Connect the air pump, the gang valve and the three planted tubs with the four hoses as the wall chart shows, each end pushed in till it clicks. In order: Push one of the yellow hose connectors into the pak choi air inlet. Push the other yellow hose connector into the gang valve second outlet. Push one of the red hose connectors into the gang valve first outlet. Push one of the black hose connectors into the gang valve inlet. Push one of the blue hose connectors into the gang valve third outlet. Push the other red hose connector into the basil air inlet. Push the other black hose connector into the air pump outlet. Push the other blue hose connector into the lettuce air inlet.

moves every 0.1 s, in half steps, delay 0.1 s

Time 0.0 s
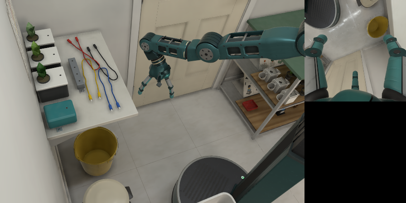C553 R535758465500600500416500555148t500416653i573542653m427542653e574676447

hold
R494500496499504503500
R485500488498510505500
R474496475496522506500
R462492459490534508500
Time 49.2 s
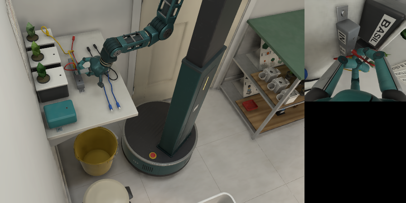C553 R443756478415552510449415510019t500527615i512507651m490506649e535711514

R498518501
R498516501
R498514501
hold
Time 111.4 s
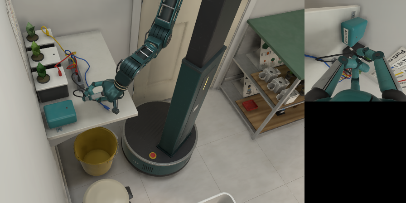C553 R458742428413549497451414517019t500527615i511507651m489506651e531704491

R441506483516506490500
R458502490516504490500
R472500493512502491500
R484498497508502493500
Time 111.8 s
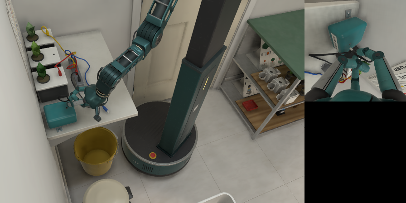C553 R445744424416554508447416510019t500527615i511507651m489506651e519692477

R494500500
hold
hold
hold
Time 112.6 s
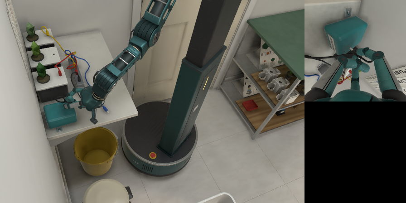C553 R442746423416553510448415506019t500527615i511507651m489506651e516688474

R500508500
R501510502
R498508501
R498508501
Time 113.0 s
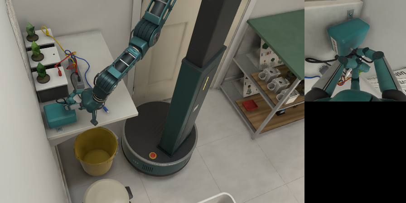C553 R443748423415552510448415507018t500527615i511506651m489506651e516687473

hold
R500504500500500500500
hold
hold
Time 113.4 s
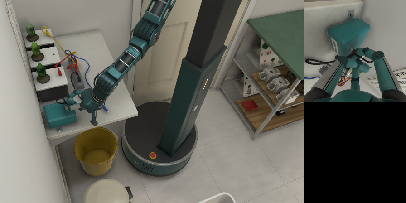C553 R443748423415552510448415507019t500527615i511506651m489506651e516687473

R498508501
R498512501
R498514501
R500514500
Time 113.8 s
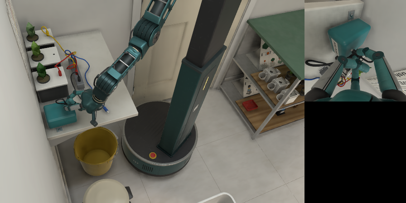C553 R442749423415552510449414507019t500527615i511506651m489506651e516687472

R501516502
R501518502
R499520503
R498518501
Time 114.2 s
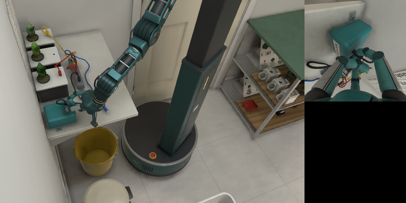C553 R442750423415551510449414507019t500527615i511506651m489507651e516686472

hold
hold
hold
R499504503
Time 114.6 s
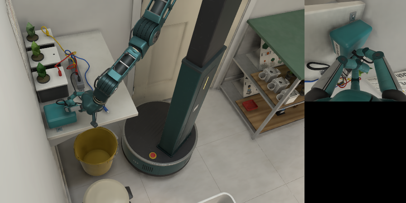C553 R442750423415551510449414507019t500527615i511506651m488507651e515685471

R499494503
R498494501
hold
hold
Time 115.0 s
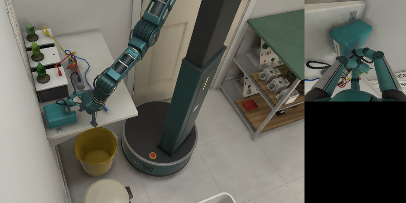C553 R442750423415552510448415506019t500527615i511506651m488507651e516687472

Rt500499499i501501498m500500497
Rt500499500i509505499m491505499
Ri509505499
Rt500500501i509505498m491505498
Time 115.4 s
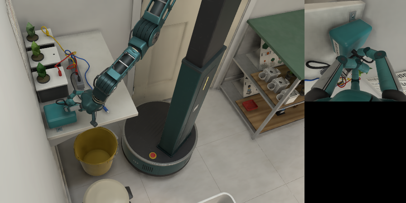C553 R442750423415552510448415507024t500526615i515508649m485509649e516686472

Ri505503501m494504501
Ri501501502m499501502
Ri499499503m502499503
Ri498499502m503498502
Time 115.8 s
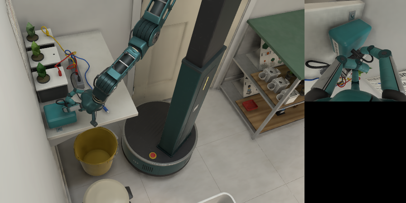C553 R442749423415552510448415507034t500526615i521512651m478513650e516686472

hold
Ri499499501
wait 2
R508498499m501500501
R518494498
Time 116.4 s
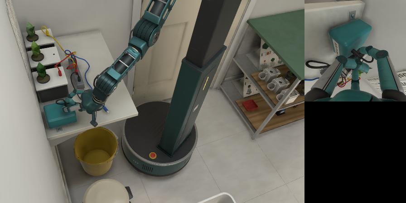C553 R442750423415552510448415507031t500526615i519511653m481511652e516686472

R532488495
R545480494
R549470495498502501500
R547464496496502499500
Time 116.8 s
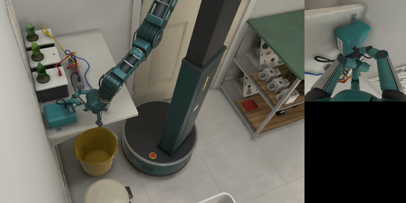C553 R449747422415552510448415507030t500526615i519511653m481511653e520691475

R538464499485504493500
R527468505473506489500
R518472515462508482500
R516478520453506475500
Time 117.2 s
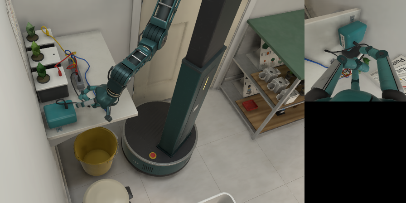C553 R458739422418557506444419518030t500526615i519511653m481511653e525697480

R518484525450506469500
R522492530453504464500
R525500534458504460500
R526508535461502457500
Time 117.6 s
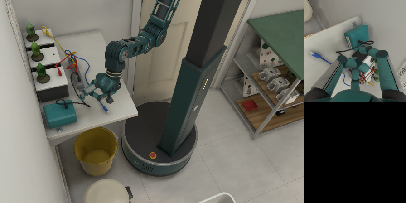C553 R463736427434574485429446545030t500526615i519511653m481511653e526704494

R527518535466502453500
R527528535471502449500
R524534530476504445500
R518540525480506444500
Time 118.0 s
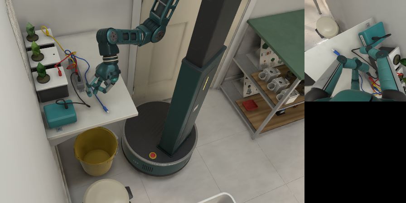C553 R469740434462586465418487556030t500526615i519511653m481511653e525707505

R511544519483508442500
R510546516488508443500
R503542509495508444500
R500538506500508447500
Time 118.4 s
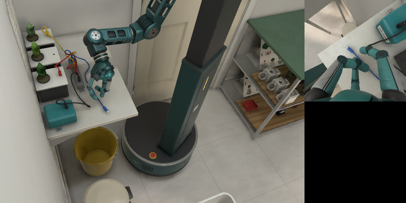C553 R474750438499589455425529560030t500526615i519511653m481511653e518706508

R499528504502506453500
R499520503505506460500
R501510502505504473500
R503504503503502484500
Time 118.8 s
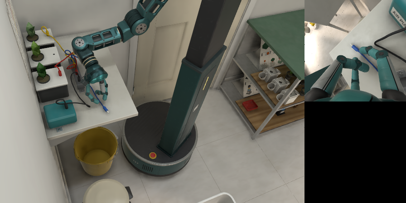C553 R474756439529585456443552564030t500526615i519511653m481511653e505698504

R503502501502500493500
hold
R500500500
hold
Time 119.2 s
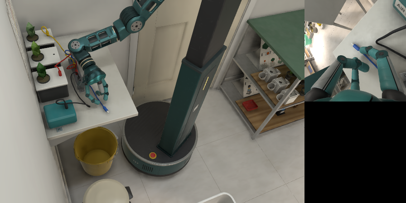C553 R475756440535583457448556565030t500526615i519511653m481511653e501695503

hold
hold
R510510488503500503500
R519522476508500505500
R518526479508498505500
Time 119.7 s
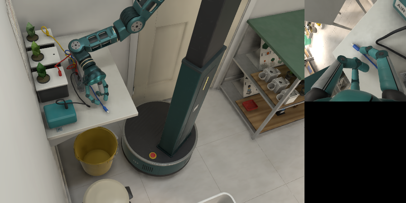C553 R476757439534584458447554565030t500526615i519511653m481511653e502696502

R509522488504498505500
R502518495
R502516499
R500514500
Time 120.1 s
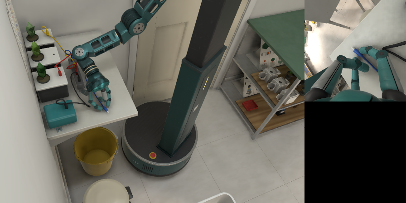C553 R478763435532587461445550567030t500526615i519511653m481511653e503695500

R500510500
hold
Rm498501500
Ri502501501m496502501
